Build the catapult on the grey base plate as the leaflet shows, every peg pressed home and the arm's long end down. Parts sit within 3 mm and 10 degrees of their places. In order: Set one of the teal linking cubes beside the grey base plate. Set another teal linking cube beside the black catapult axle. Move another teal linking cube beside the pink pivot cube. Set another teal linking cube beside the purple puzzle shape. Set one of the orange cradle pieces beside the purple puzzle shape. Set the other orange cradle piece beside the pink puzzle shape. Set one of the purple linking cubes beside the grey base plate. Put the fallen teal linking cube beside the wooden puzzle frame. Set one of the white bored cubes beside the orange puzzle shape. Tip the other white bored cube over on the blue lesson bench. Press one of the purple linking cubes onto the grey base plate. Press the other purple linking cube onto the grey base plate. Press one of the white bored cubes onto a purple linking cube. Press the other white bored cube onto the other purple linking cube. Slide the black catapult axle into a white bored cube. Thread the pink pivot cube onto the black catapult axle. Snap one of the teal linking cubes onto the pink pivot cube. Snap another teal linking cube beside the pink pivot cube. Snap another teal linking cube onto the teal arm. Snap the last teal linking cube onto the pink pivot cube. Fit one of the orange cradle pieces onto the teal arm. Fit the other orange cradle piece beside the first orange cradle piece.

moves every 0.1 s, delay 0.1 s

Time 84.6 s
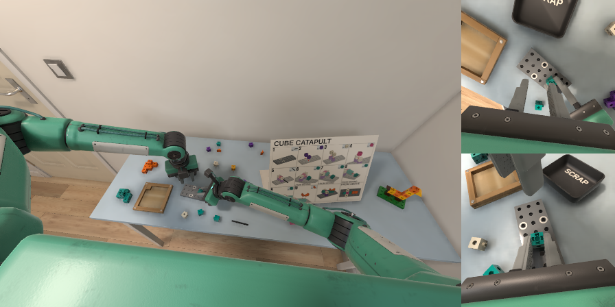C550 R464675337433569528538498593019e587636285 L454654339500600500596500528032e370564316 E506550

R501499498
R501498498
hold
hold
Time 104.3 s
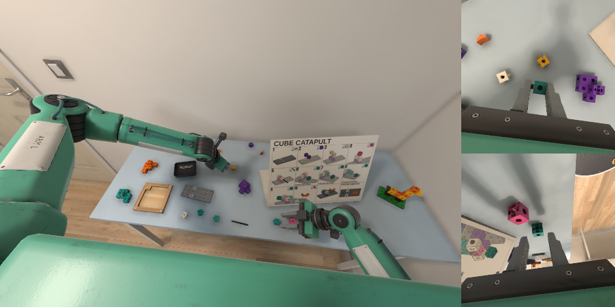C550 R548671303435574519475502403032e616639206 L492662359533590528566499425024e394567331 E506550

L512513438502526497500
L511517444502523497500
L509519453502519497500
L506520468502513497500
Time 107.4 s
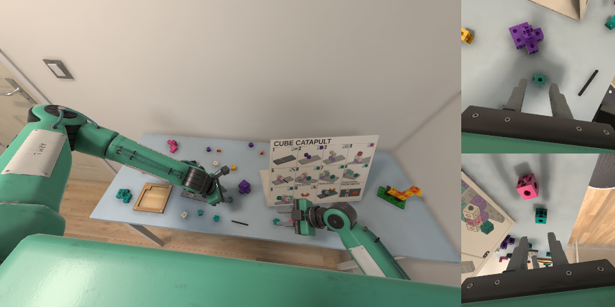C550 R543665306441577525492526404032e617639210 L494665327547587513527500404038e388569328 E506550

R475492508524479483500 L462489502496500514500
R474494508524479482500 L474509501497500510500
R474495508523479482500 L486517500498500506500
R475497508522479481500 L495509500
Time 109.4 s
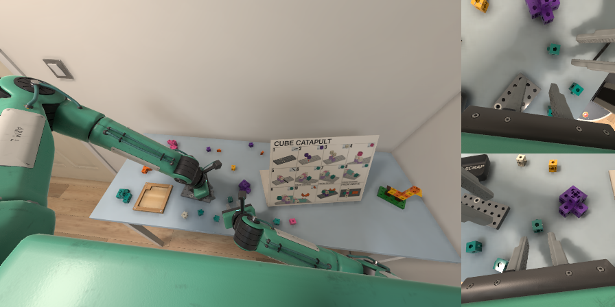C550 R501670320481571568596500527032e597648254 L479663328530595508527500404038e388555329 E506550

R499504505500501500500
R497509512
R495511515
R496512514500500499500
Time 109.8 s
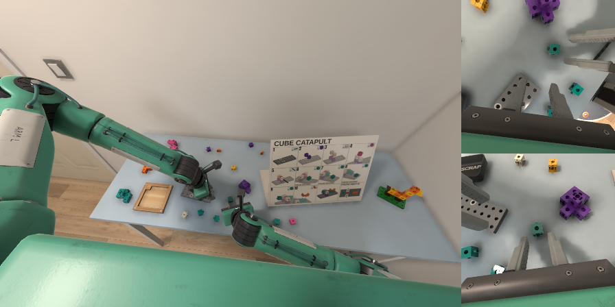C550 R500672323482571568597500526032e596648255 L479663328530595508527500404038e388555329 E506550

R497511511
R498508508
R499504504
hold
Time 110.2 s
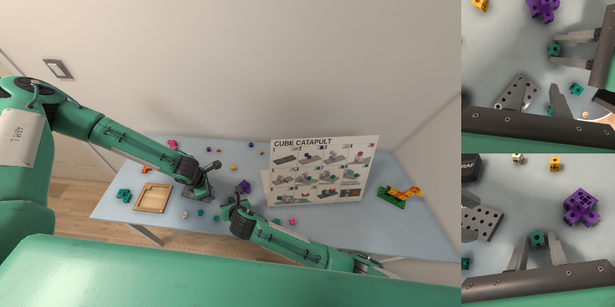C550 R498677328483571568597499526032e594648257 L479663328530595508527500404038e388555329 E506550

hold
hold
R500499499500500500468
hold
hold
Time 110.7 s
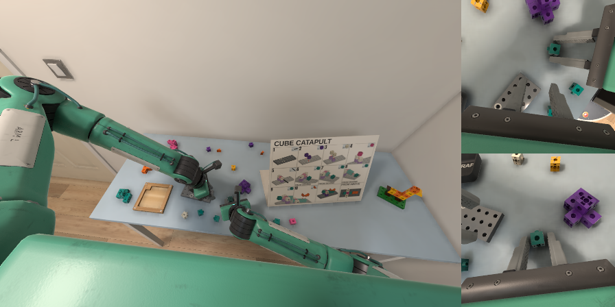C550 R498677329483571568597499526021e593648257 L479663328530595508527500404038e388555329 E506550

hold
R500493499 L498494497
R500481499e501497508 L494485493500500502500
R498474500501494496500 L488474488499500505500
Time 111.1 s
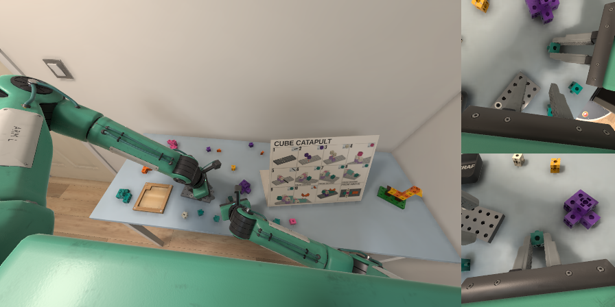C550 R498675328482571568597499526019e593648257 L479661327530595508527500404038e387554328 E506550

R495475501502483488500 L483465483498500508500e490470492
R492481501503475482500 L479458480497500511500e484476487
R490484501504472481500 L477455479496500513500
R489488501505470481500 L477455478496500513500
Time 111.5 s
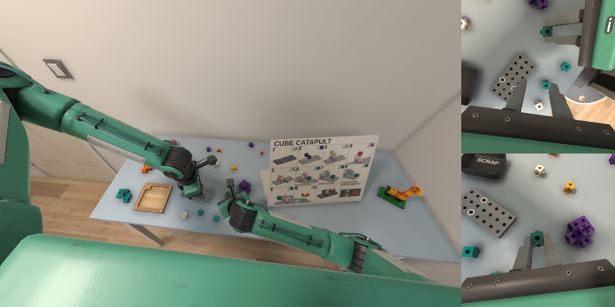C550 R495665329478573565584480551019e595643268 L470646320517598505527500404038e383544324 E506550

R489489501505469481500 L479456479496500511500e486478485
R490491501506470481500 L482463482497500509500e485489486
R489493501507470481500 L486473486498500506500
R489494502508469482500 L492483492
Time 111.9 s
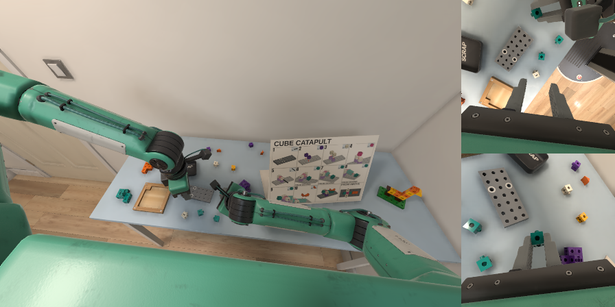C550 R491662330471575560544455578019e598632284 L462629313502600501527500404038e377534318 E506550

R490495502508469483500e503468533 L498493496
R490496501509469484500e501467531 L500498498500500501500
R489496501509469484500
R489496501510469485500 L501499499
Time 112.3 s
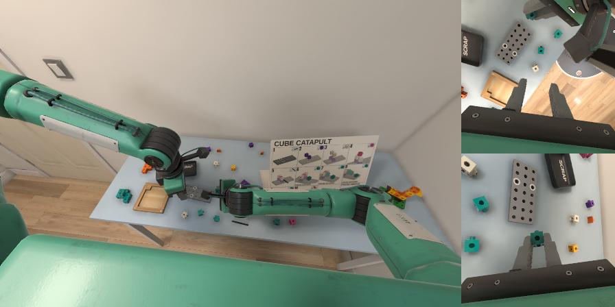C550 R486660331464576554491440579019e598619298 L460626312501600500526500404038e375532316 E506550

R489497500511469486500
R490498500512469486500
R490499501512469486500
R489499501513468487500
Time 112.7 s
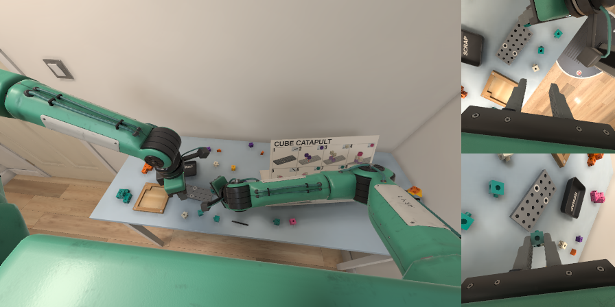C550 R481659332457576548445436553019e596606308 L460626312500600500527500404038e376532316 E506550

R489500501514468488500e489463521
R490500501514469488500
R490500501515469488500
R490502501516469489500
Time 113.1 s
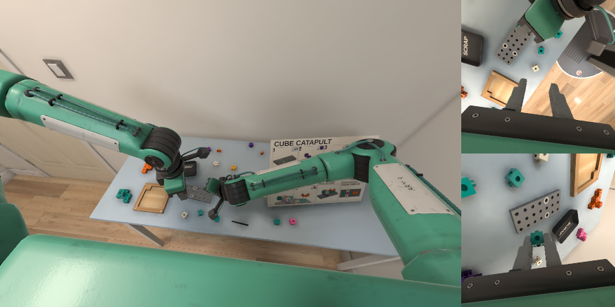C550 R476660333450576542418443506019e592590317 L460626312500600500527500404038e376532316 E506550

R490502501516470490500
R490503501516470491500
R490504500517470492500
R491505501517472492500
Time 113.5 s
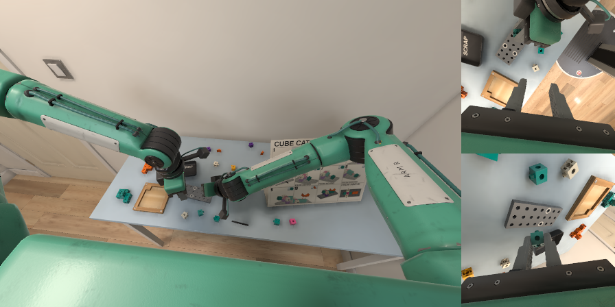C550 R471661334443574535420460455019e584576323 L460626311500600500527500404038e376532316 E506550

R492505500516475493500
R492506500515477494500
R493506500514478495500
R494507501513480496500
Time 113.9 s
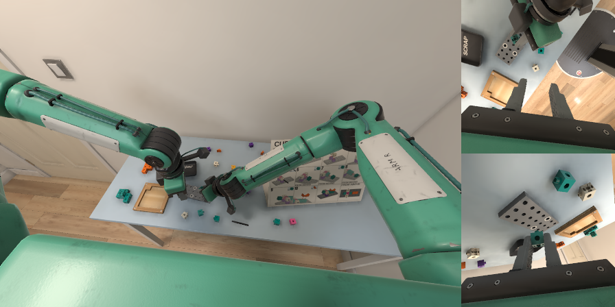C550 R468664335439573531438480424019e575568326 L460626311500600500527500404038e376532316 E506550

R495508500512483497500
R497511499509487498500
R498515499505493498500
R500514499502497498500
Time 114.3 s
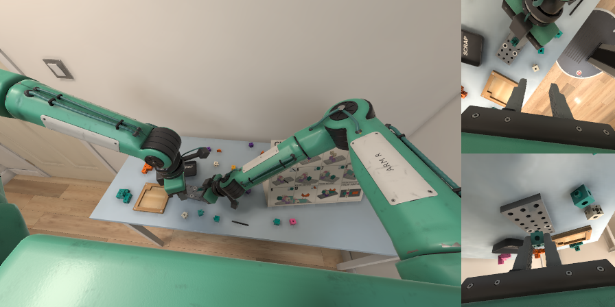C550 R465669335435571527461499408019e570567327 L460626311500600500527500404038e376531316 E506550

R501506499
hold
hold
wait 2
R501499499
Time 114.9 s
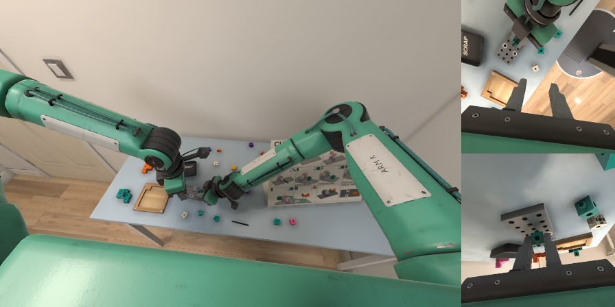C550 R465672335436572526462500408019e569569327 L460626311501600500527500404038e376531316 E506550

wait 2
R502500501501500501500
R502500503502500501500
R502501502
hold
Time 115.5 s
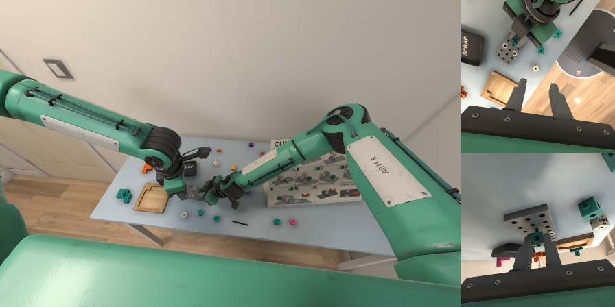C550 R466672336435571527462501408019e570571327 L460626311500600500527500404038e376532316 E506550

hold
hold
R500500500500500501500
R499501500
hold
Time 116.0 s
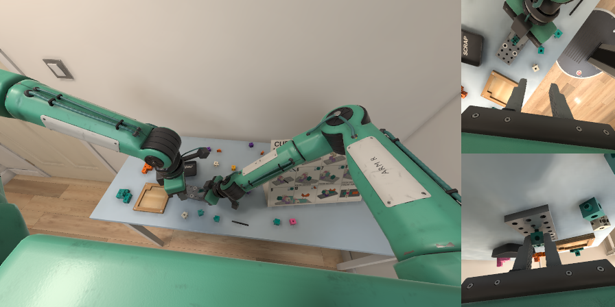C550 R466672337435571527462501408019e570572326 L460626311501600500527500404038e376532316 E506550

R501500499
hold
R502500498
hold
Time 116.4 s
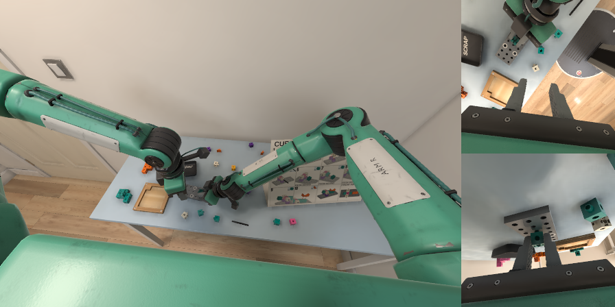C550 R465673337435571527462501408019e571573326 L460626311501600500527500404038e376532316 E506550

R501500499
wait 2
R500500500
R500500500500501500500
R500501499499503499500
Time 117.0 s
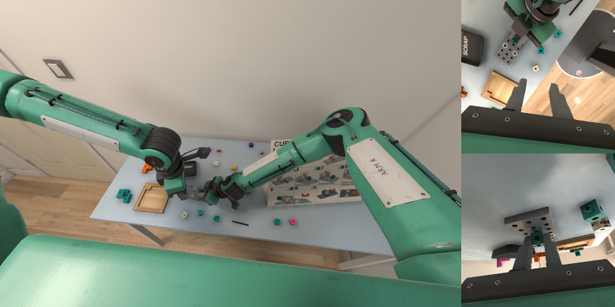C550 R466673337435571527462501408019e571573326 L460626312500600500527500404038e376532316 E506550

R501502499498503499500
R501504499
R501505499
R501507499 L502500499
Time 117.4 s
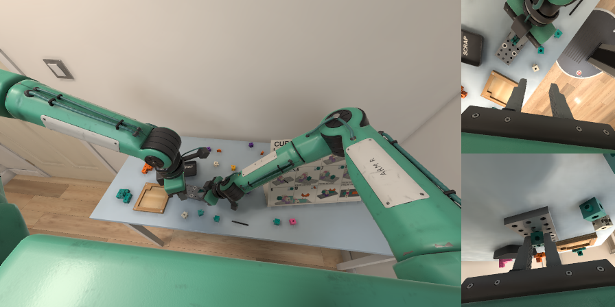C550 R465673337436571529459500409019e570573326 L460626312501600500527500404038e376532316 E506550

hold
R501508499
R501505499
R501503498
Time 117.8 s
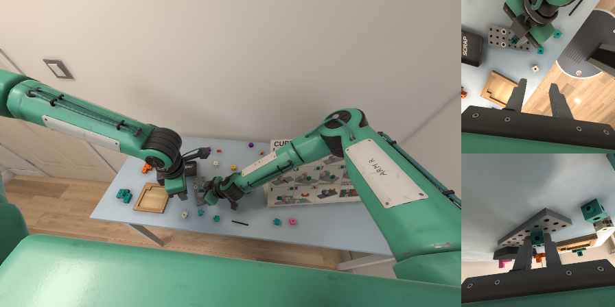C550 R465674337435571528460500408019e570574326 L460627312500600500527500404038e376532316 E506550

R501501498
hold
hold
R501501498505500497500
R501501497511500495500
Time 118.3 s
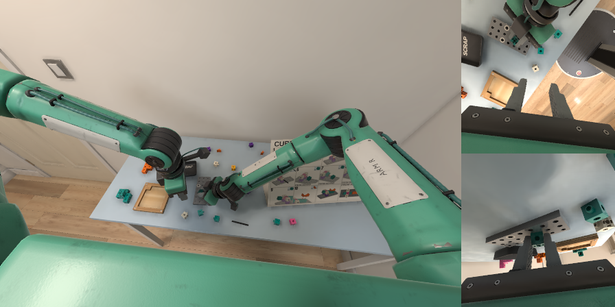C550 R465674337436571529459500409019e570574326 L461626311501600500527500404038e376532316 E506550

R501504498514500494500 L500499499
R501504498513499493500e489506500
R501504498509499495500e495508499
R501503498e499507499
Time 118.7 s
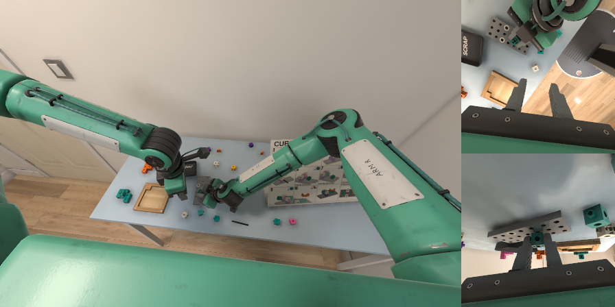C550 R465673337439569539459515410020e568574327 L460626312500600500527500404038e376532316 E506550

R501501499501500498500e499501500
R501498499498500499500e499496501
R501496499495499501500e503493501
R502495500491500503500e508494500
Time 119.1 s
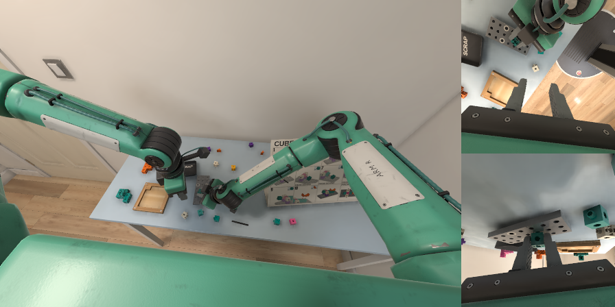C550 R465672336440569541459518411020e569575326 L460626312500600500527500404038e376531316 E506550

R501495501489500505500
R501496500490500505500
hold
R501499499498500501500
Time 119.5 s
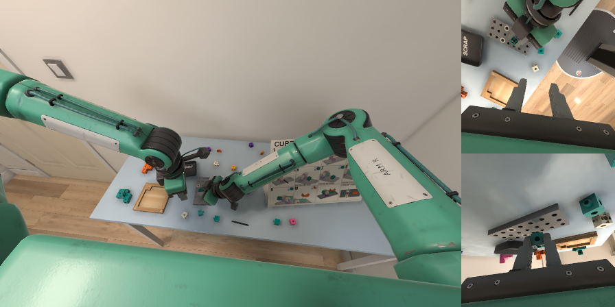C550 R466671337436571530459502409019e572573326 L460626311500600500527500404038e376532316 E506550

hold
hold
R501499499
hold
R503495496 L501499499500500500540
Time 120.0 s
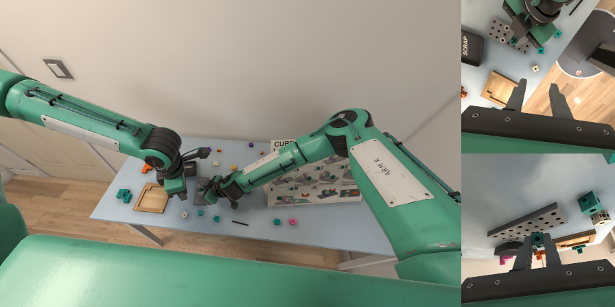C550 R466671337436571529459500409019e573573326 L460626311501600500527500404038e376532316 E506550

R507487489500500499500 L501499499500500500540
R515482476499500496500 L501499499500500500540
R524482461497500493500
R530483451495500490500
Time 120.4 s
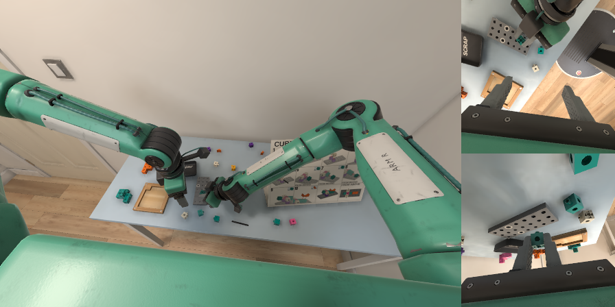C550 R470665329438574528459500409019e574568326 L460626311501600500526500404083e376532316 E506550

R533483448495499488500
R533483448495499487500 L502506503500497500500
R533484448494500488500 L503516511500491500500
R529486455495500491500 L504526519500482500500
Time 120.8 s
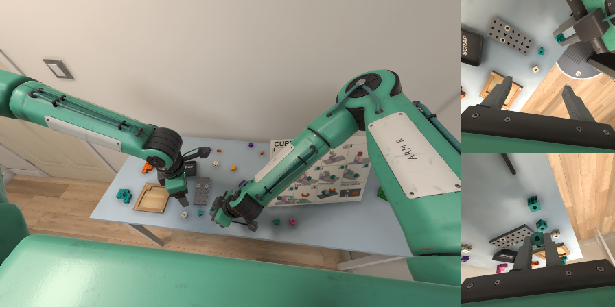C550 R484658308452585522459501409019e572551327 L461628313501600500530500405083e376532317 E506550

R522489466497500494500 L506533524500473500500
R514493479499500496500e500494499 L507536525501467500500e508531514
R506497490e501499500 L506534524501465500500e505537510
L505532523500465500500
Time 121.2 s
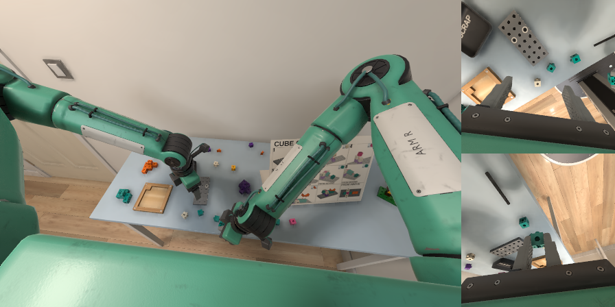C550 R492654295459589519459501409019e570544326 L463643323500600500567500425083e380542322 E506550

L504532523501465500500
L505533524501465500500
L506535525501466499500
L506533524501472499500
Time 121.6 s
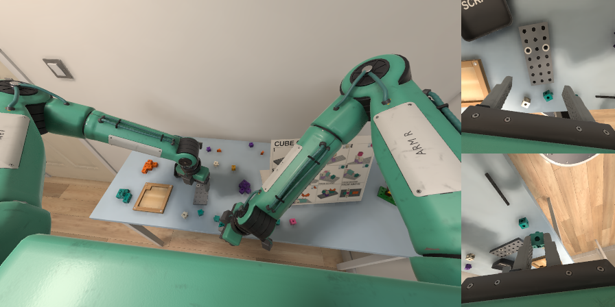C550 R492653295459589519459501409019e570544326 L465658334500600499595500470083e383555326 E506550

L505527520501480500500
L504517512501489500500
R501499499 L502507504501496500500
hold
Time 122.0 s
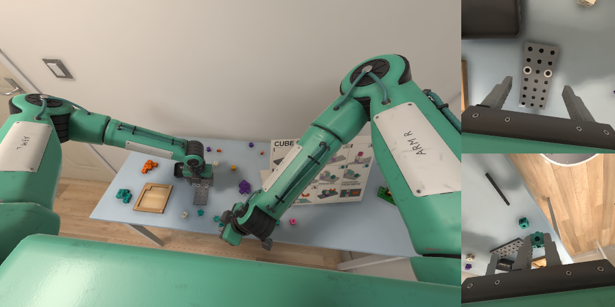C550 R492654295459589519459501409019e570544326 L467668341500600500600500495083e387564328 E506550

L500498499500500500500
hold
hold
hold
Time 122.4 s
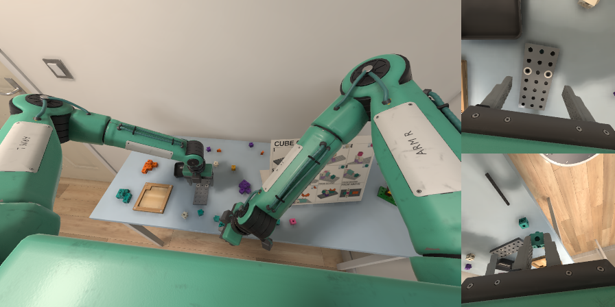C550 R492653295459589519459501409019e570544326 L466668342500600500600500496083e388564328 E506550

hold
L500506502
L499514504500499499500e505506502
L499518505
L499517505500499499500
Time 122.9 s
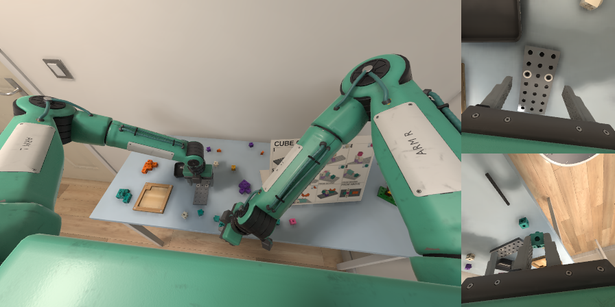C550 R492654295459589519459501409019e570544326 L466672343501600500600499496083e388566328 E506550

L500515502
L500511499
L501505499
L501501499
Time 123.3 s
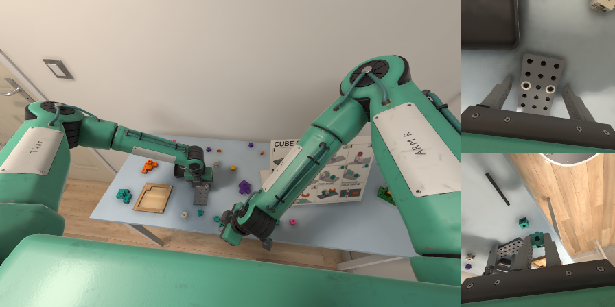C550 R492654295459589519459501409019e570545326 L466679344502600499600498497083e390570328 E506550

hold
hold
L501499499500500500460
L501499499500500500460
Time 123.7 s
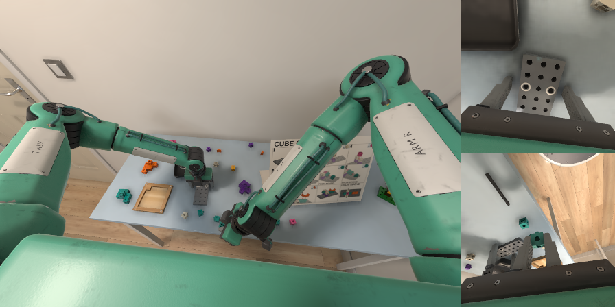C550 R492654295459589519459501409019e570545326 L466679344502600500600498497083e390570328 E506550

L501499499500500500460
L500499498500500500460
L500497498500500500490
L501489499500500500490
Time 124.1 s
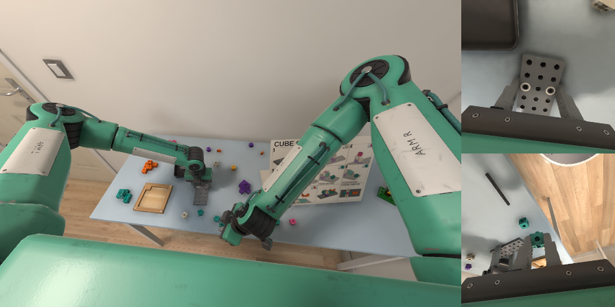C550 R492654295459589519459501409019e570545326 L466679344502600499600498497059e390570328 E506550

L501480499501498500490
L499474497501489501500
L498472494500480501500
L498477493499476500500
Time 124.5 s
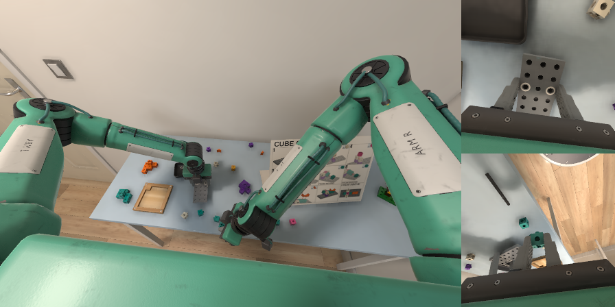C550 R492654295459589519459501409019e570545326 L465671343501600500600499509059e387567327 E506550

L497484494500475500500e493496496
L497490493500474500500e495497497
L497494493500474500500
L497497493500474500500
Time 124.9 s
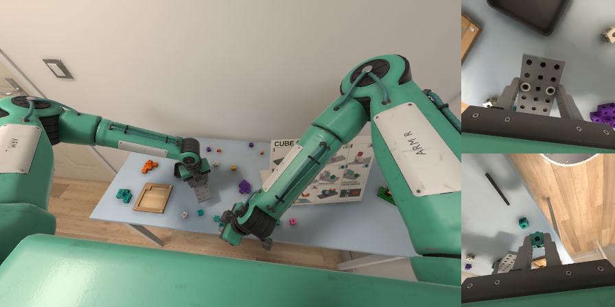C550 R492654295459589519459501409019e570545326 L464664341501600500589499545059e383564325 E506550

L497500493500474501500
L497503493500475501500
L497505493500475500500
L496508493500474500500e498510497
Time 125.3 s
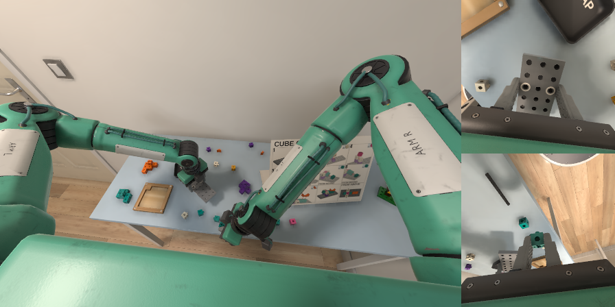C550 R492654295459589519459501409019e570545326 L462665338500600500565500576059e381567323 E506550

L496511493500474500500e499509498
L497516494500476500500
L498521495500479500500
L499521496501487500500
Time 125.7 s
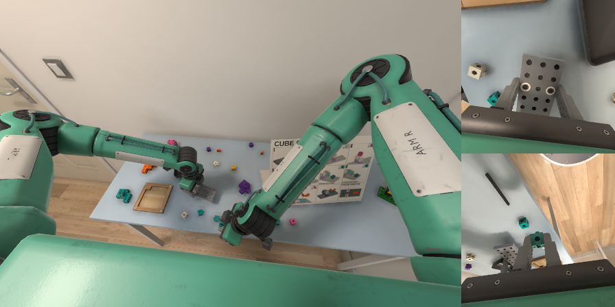C550 R492653295459589519459501409019e570544326 L461670336500600500536500593059e379571322 E506550

L500517498501495500500
L501510499
hold
L501499498500500500500
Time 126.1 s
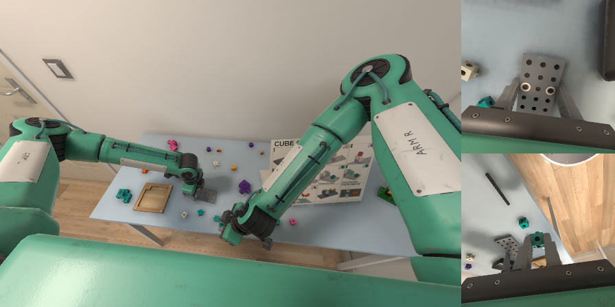C550 R492653295459589519459501409019e570544326 L461678335500600500524500597059e380576321 E506550

hold
hold
L500499499
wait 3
L501501499
L501502499
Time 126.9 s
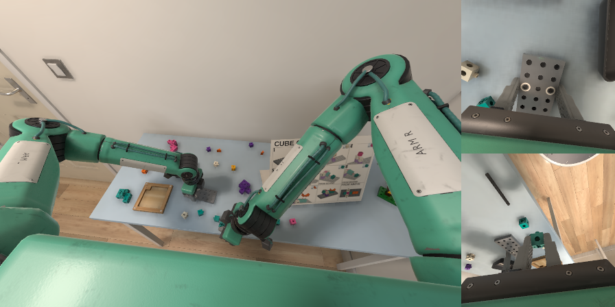C550 R492653295459589519459501409019e570544326 L460678335500600500524500597059e380576321 E506550

L501502499
L500502499
L501499499
hold
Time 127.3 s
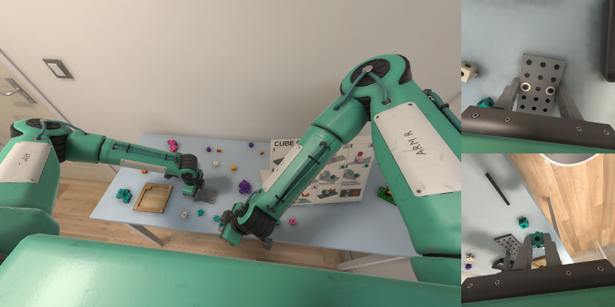C550 R492653295459589519459501409019e570544327 L461679335501600500524500597059e380577321 E506550

hold
L500499499
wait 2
L500499499500500500515
hold
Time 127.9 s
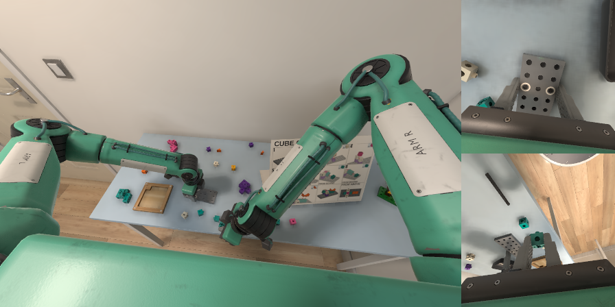C550 R492653295459589519459501409019e570544326 L461679335500600500524500597059e380577321 E506550

L500499499500500501500
hold
hold
L501495499
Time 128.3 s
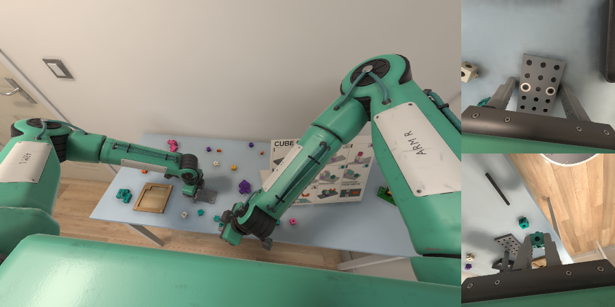C550 R492653295459589519459501409019e571544326 L460679335500600500524500597074e381577321 E506550

L501489499
L501486499
L501487499
L501491500
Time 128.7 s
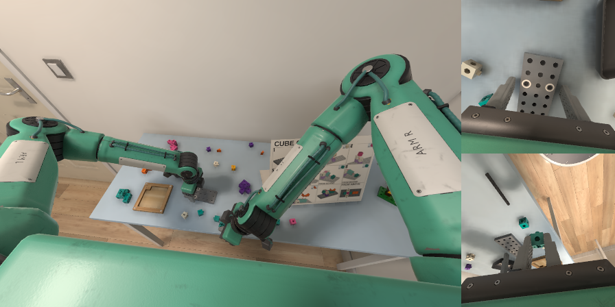C550 R492653295459589519459501409019e570544326 L460675335500600500524500597074e380575321 E506550

hold
hold
R502502503498507502500
R503505508495516504500
